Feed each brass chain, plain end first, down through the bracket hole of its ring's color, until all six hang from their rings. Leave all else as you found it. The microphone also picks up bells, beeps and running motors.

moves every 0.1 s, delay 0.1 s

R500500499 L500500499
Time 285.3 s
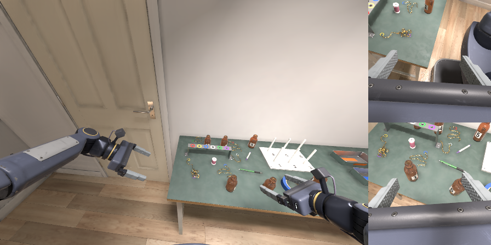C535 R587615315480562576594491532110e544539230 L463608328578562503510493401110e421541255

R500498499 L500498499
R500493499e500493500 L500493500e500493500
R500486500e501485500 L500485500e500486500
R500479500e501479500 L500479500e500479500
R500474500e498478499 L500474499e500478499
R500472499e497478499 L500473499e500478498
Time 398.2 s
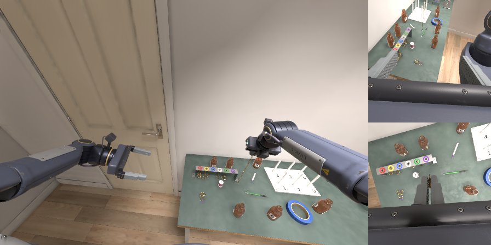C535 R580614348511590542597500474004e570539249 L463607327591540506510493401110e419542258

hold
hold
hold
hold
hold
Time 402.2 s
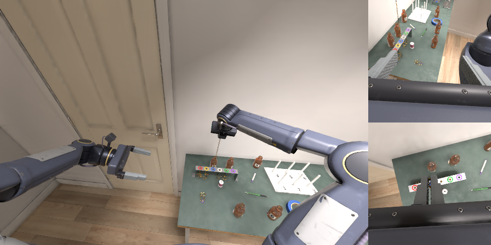C535 R551613378513587547597500474004e589553287 L465606328591540506510493401110e420541259

hold
hold
R501499499
R502499499
R502500499
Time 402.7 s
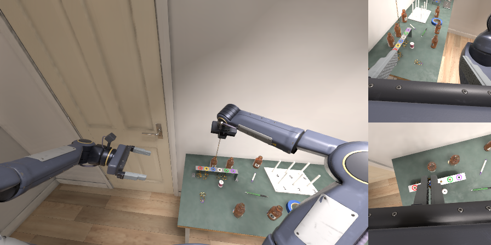C535 R551613379513587547597500474004e589553287 L465606328591540506510493401110e420541259

hold
R501501499
R502502499
R502503499
R502504499
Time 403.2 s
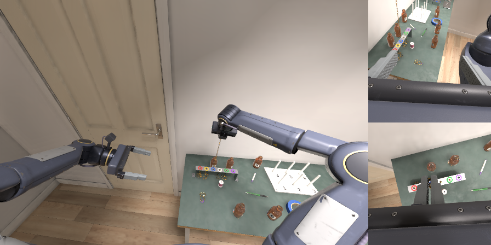C535 R552614379513587547597500474004e590553287 L465606328591540506510493401110e420541259

R501504499
R501505499
R500506499
R500508499
R500509498
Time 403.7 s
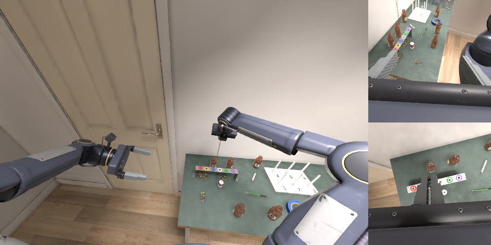C535 R552617379513587547597500474004e590554288 L465606328591540506510493401110e420541259

R500510498
R500511499
R500514499
R500515499
R500515499
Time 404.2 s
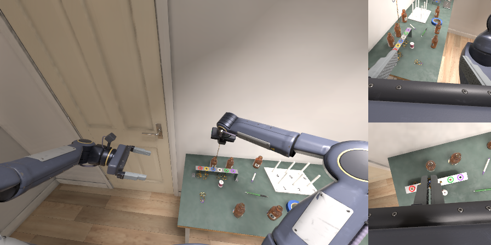C535 R552624379513587547597500474004e590555290 L465606328591540506510493401110e420541259

R500509499
R500503498
hold
hold
hold
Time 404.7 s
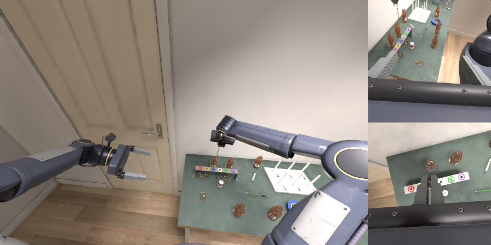C535 R552627378513587547597500474004e591555290 L465606328591540506510493401110e420541259

hold
R500499500
hold
hold
hold
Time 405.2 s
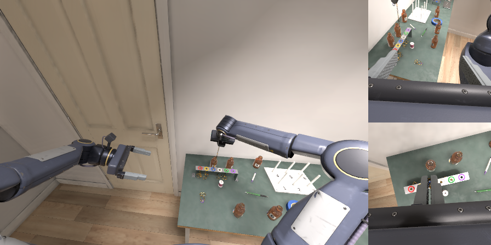C535 R552627379513587547597500474004e591556290 L465606328591540506510493401110e420541259

hold
R500505499
R500512499
R500523499
R500531498e505511513
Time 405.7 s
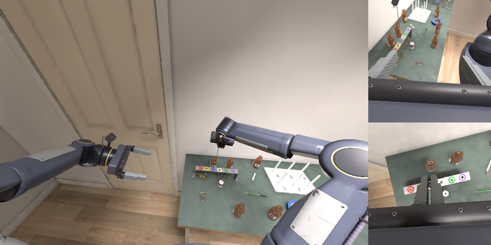C535 R550632378512587547597500475004e589557291 L463607327591540506510493401110e419542257

R500540498
R500546499
R500548499
R500549499
R500548498
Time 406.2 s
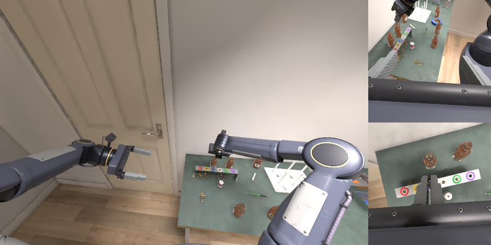C535 R552655379513587547597500474004e592565302 L465606328591540506510493401110e420541259

R500548497e502525523
R501543494
R503537492
R502526493
R502518494
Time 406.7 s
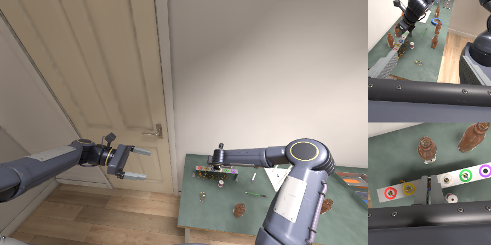C535 R553676376513587547597500474004e593575311 L465606328591540506510493401110e420541258

R501509497
hold
hold
hold
hold
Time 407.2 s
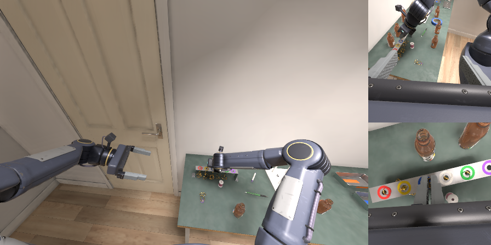C535 R553678376513587547597500474004e593576312 L465606328591540506510493401110e420541259

hold
hold
hold
hold
R500499499500500500520
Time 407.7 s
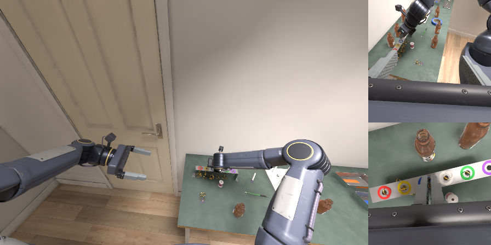C535 R553678376513587547597500474004e593576312 L465606328591540506510493401110e420541259

hold
hold
hold
hold
hold
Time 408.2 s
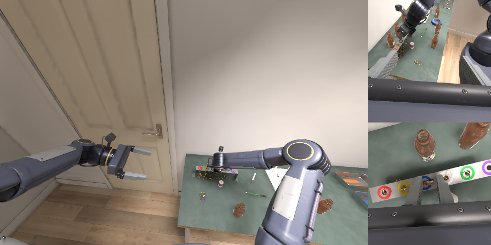C535 R553678376513587547597500474024e593576312 L465606328591540506510493401110e420541259

R499499500
R494499503
R487499508
R482500509
R480502508
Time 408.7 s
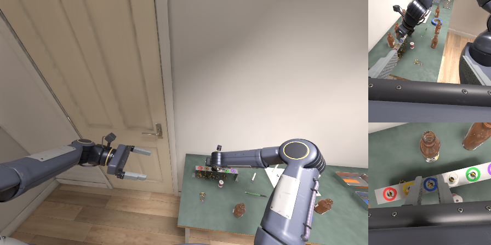C535 R549678379513587547597500474024e591578315 L465606328591540506510493401110e420541259

R485505504
R491506500
R495505494
R497502489
R498500487
